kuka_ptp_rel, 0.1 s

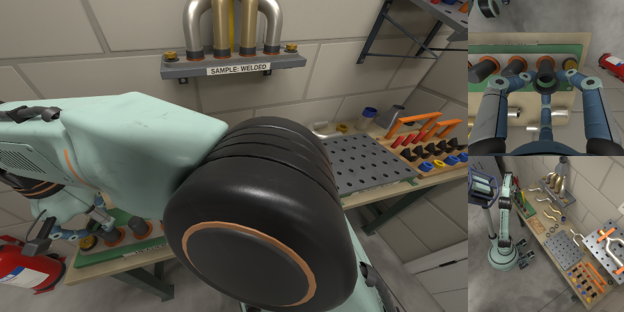R joints -58 23 69 -12 79 -1, 346 452 873, 0 1 -100, 50 87 1, 37, tips 0 -26 146, 23 14 146, -22 13 146. Torso joints 9. Base. Head -14 45. Camera 103 190 1259, 69 -18 -70, -25 -97 0

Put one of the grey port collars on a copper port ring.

PTP_REL {A1 0.04, A2 0.01, A3 0.48, A4 -0.02, A5 -0.50, A6 0.07}
GRIP(22.1)
